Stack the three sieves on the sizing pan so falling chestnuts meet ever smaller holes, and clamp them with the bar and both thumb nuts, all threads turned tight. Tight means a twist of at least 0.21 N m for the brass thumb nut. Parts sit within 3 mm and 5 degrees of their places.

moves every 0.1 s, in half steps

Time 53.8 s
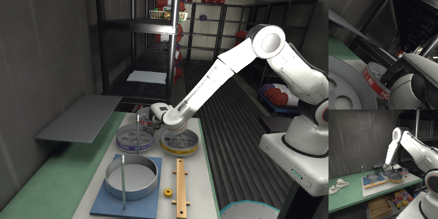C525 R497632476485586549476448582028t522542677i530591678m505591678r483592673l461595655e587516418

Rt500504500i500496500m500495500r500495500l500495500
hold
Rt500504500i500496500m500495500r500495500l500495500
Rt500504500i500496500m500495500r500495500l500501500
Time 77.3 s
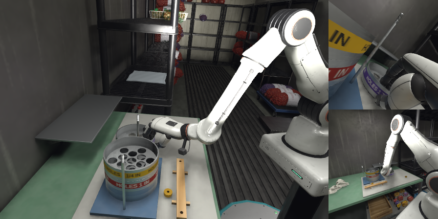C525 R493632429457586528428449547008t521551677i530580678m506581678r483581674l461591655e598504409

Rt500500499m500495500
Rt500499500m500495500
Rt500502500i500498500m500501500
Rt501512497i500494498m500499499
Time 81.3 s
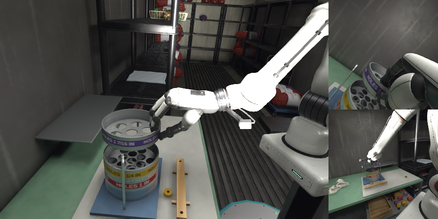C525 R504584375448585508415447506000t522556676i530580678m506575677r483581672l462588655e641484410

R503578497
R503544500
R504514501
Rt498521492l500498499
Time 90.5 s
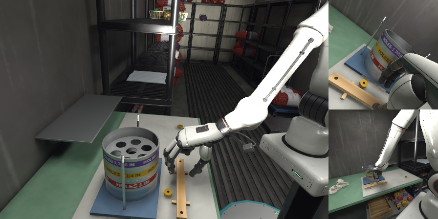C525 R526623380480598501402480506050t521530677i533601678m509601678r486557594l470556584e631486408

R500528503t500507499i500496499m500498499r500500498l500500498
R502508501498500499500t500501500i500499500m500499500r499500500l500499500
Rt500502500i500499500r500500499l500499500
Rt500506499i500497500m500497500r500501497l500501498
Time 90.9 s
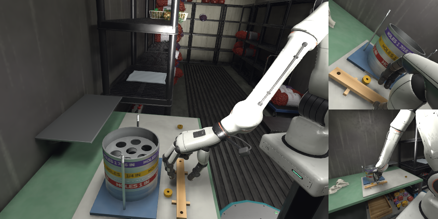C525 R526626380483599501402483506045t521533676i533600678m509600677r486557593l470555584e628487407

R502500501t500499500i500501500m500500501r500500501l501501501
R502514501i500501500m500501500
R500530500t500496501r500500502
R499534502m500501500
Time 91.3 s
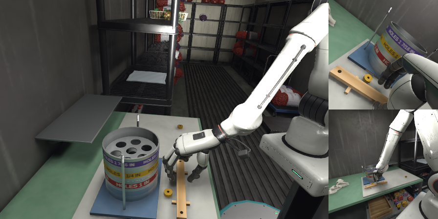C525 R526630380483599501402483506045t521533676i533600678m509600678r486557594l470556585e625489406

R502528501
R502516501
hold
hold
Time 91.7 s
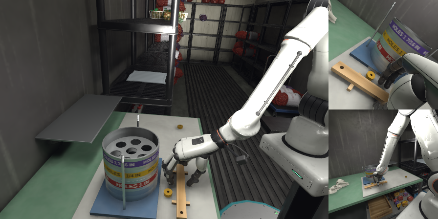C525 R526634380483599500402483506046t521533677i533600678m509600678r486557594l470556585e622490404

Rt500503500i500498500m500497500
Rt500505500i500496500m500495500
Ri500496500m500495500
Rt500505500i500496500m500495500
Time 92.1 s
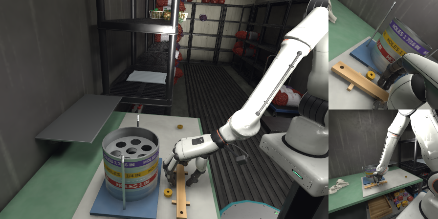C525 R526634380483599500402483506038t521536677i533596678m509595678r486557594l470556585e622490404

Rt500505500i500496500m500495500
Rt500505500i500496500m500495500
Rt500505500i500496500m500495500
Rt500505500i500496500m500495500
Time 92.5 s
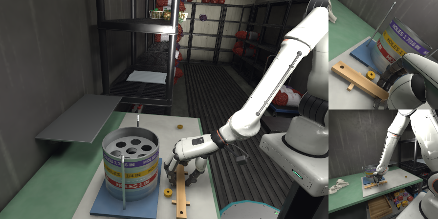C525 R526634380483599501402483506028t521540677i533591678m509590678r486557594l470556585e622490404

Rt500500499i500496500m500500499
Rt500502499i501500500m500498499
Rt501512497i500496499m500494498r500500498l500500498
Rt502523494i499492497m499489496r500500496l500500496
R502496501t503530491i498487496m499486495r500500496l501500496
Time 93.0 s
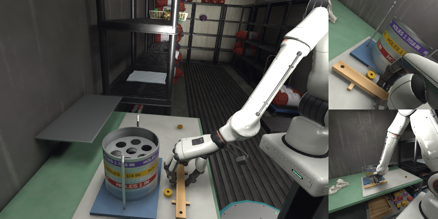C525 R526634380483599501402483506025t521543676i534589678m509589678r486557591l470556582e622490404

R502480501t503528491m499486494r500500496l501501496
R502464501r500500496l501501496
R502456501r500500496
R502462501t502527491r500501496l500501497
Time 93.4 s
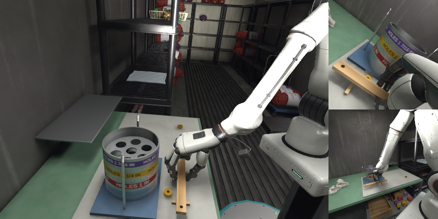C525 R526627380482598500402482506024t522543676i534589678m509588678r486557586l470557578e627488406

R502476501r500501496l500501497
hold
Rr499501496l500501497
hold
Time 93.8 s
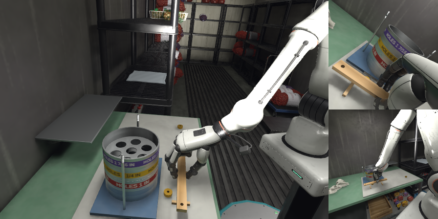C525 R526625380483598501402483506024t521543676i534589678m509588678r486558581l469559574e629487407

R500492503
R499468502r500502499l500501499
R499440502500502500500
R496424502500504500500
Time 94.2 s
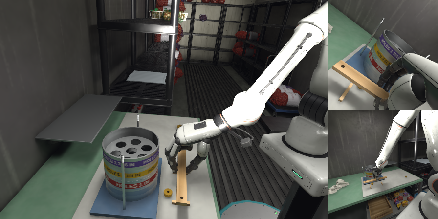C525 R525617381482598501402482507024t521543676i534589678m509588678r486560580l469560573e634485409

R495420503502506501500r499502499
R486416504502508501500
R478412504500512500500
R465412507500516500500
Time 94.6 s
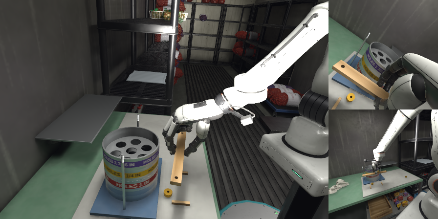C525 R521598381481598502403481514024t521543676i534589678m509588678r485561579l469560572e644483413

R452412509500518497500
R438420510500514494500
R424430511500506494500
R411444510500496494500
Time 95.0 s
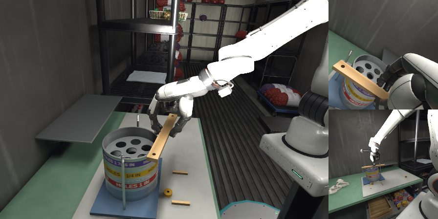C525 R506582383485599503404485522024t521543676i534589678m509588678r485561579l469560572e640484412

R406456508500486494500
R402470502500480500500
R406482501499478504500
R429498499499482504500
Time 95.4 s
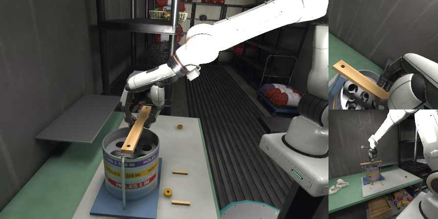C525 R486576383487599501401487508024t521543676i534589678m509588678r485561579l469560572e625488410

R457508500500488506500
R480508501500494506500
R497502503499498504500
hold
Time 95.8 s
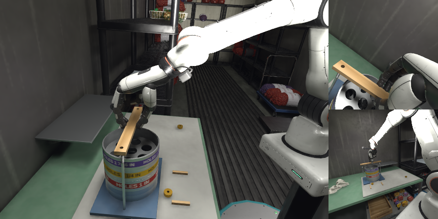C525 R482578383486599500401486504024t521543676i534589678m509588678r485561579l469560572e620490410

hold
R502500501
hold
R503500500
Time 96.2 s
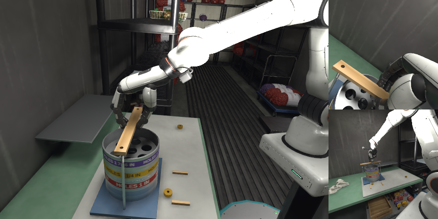C525 R482578383485599500401485504024t521543676i534589678m509588678r485561579l469560572e621490410

hold
hold
hold
R502502501
R502506501498498499500
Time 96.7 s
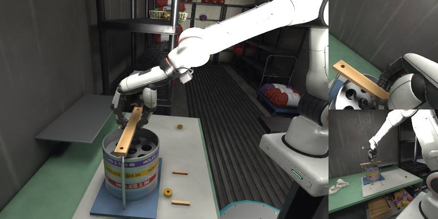C525 R482579383485599500401485504024t521543676i534589678m509588678r485561579l469560572e621490410

R503508503
R503506503t501527491m500487495
R502506501
R502506501
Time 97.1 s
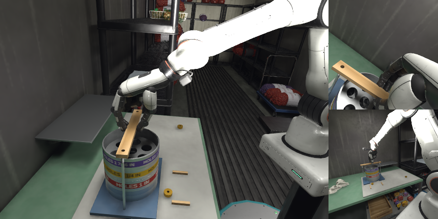C525 R482581383486599500401486503024t521543676i534589678m509588678r485561579l469560572e620490410

R502508501
R502510501
hold
hold
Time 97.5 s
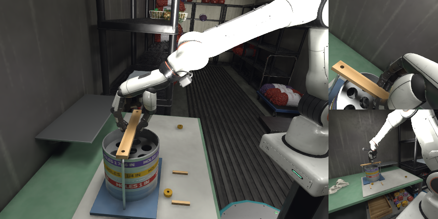C525 R482581383485599499401485503024t521543676i534589678m510588678r485561579l469560572e620491410

R504502501500504500500
R504496501500506500500
Rt503527492i497487496
R503498503
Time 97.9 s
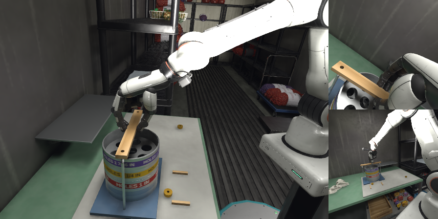C525 R482581383486599500401486506024t521543676i533588678m510589678r485561579l469560572e620491409

hold
R502498501
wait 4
R503496503
hold
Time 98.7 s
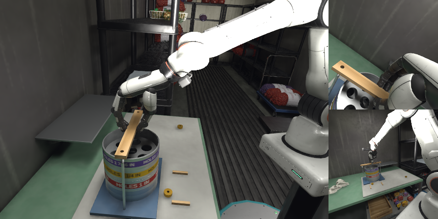C525 R482581383485599500401485506024t521543677i533589678m510588678r485561579l469560572e620490409

hold
hold
R502492501500500497500
R500490500498498496500
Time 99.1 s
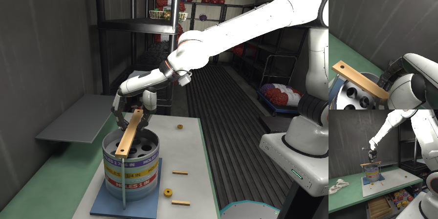C525 R482580383487599500401487505024t521543677i533589678m510588678r485561579l469560572e620491409

hold
R502502501
R502506501
R503508503
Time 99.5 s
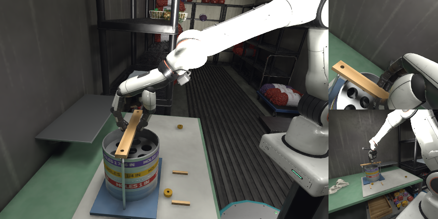C525 R482581383487599499401487505024t521543677i533589678m510588678r485561579l469560572e619491409

R504508501
R503506500
R502504501
R502500501
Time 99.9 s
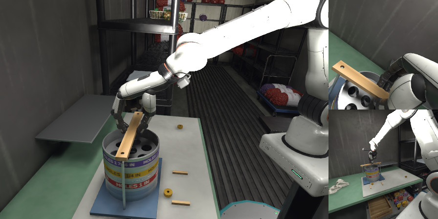C525 R482583383487599499401487505024t521543677i533589678m510588678r485561579l469560572e619491409

hold
hold
R502506501
R502516501
R502522501
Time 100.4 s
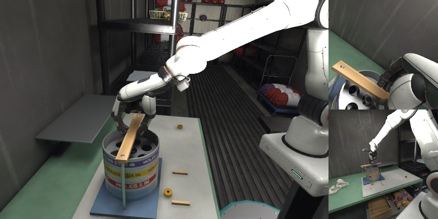C525 R482585383487599499401487505024t521543677i533589678m510588678r485561579l469560572e618491409

R502520501502500501500
R502518501
R503518500t502521494i499490497m499490496
R503512500t501507498i500497499m500497499
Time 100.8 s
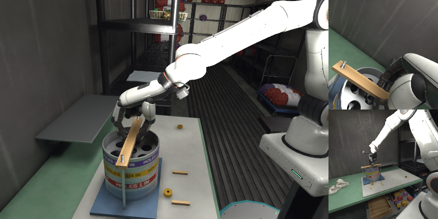C525 R482590383487599500401487505024t521543677i533589678m509589678r485561579l469560572e617492409

Rt500499500i500501500m500501500
Rt500499500
Rt500499500i500502500m500502500
Rt500498500i500502500m500502500
Rt500495500i500506500m500507500r500499502l500499502
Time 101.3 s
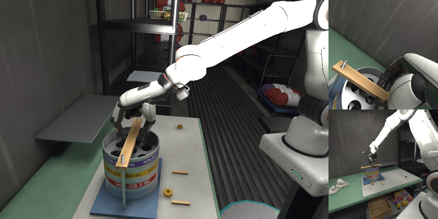C525 R482590383487599500401487505031t521539677i533592678m510592678r485561579l469560572e617492409

Rt500492500i500509500m500509500l500500504
Ri500507500r500497508l501498505
Rt501497500r500498505l502497508
Rm499501500r501496506
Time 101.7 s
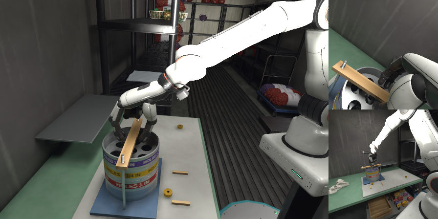C525 R482590383487599500401487505046t521532677i533600678m510600678r486558587l469557580e617492409

Rr501498505l500499503
Rl500500502
Rr500500503l500500502
Rr499501502
Rr499501502l501499501
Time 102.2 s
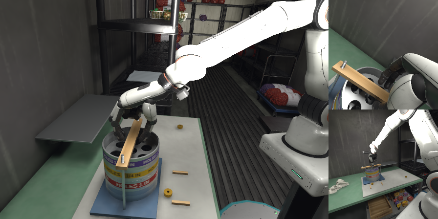C525 R482590383487599500401487505046t521532677i533600678m509600678r486556592l469556584e617492409

Rl501499501
R503494503
R503470503
R503444505
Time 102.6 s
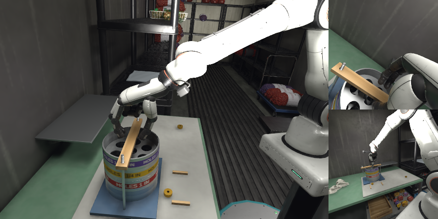C525 R482585383487599500401487505046t521532677i533600678m509600678r486557593l470555585e618492409

R508430518
R516436533500498500500
R527448558500496503500
R537462580
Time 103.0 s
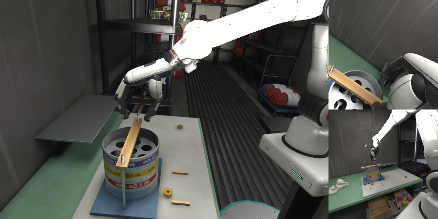C525 R486573392485599500401485503046t522533677i533600678m509600678r486557593l470555585e625488412

R542482592500498503500
R542496595499496504500
R545506595500498503500
R546512596500500503500
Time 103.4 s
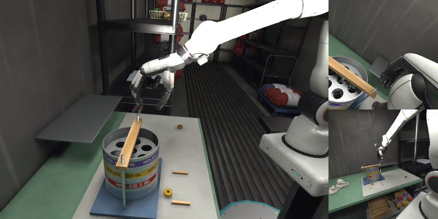C525 R495573413482598500402482501046t522533677i533600678m509600678r486557593l470555585e637484418

R545518592
R545524592502500501500
R544526589
R547530589501502498500
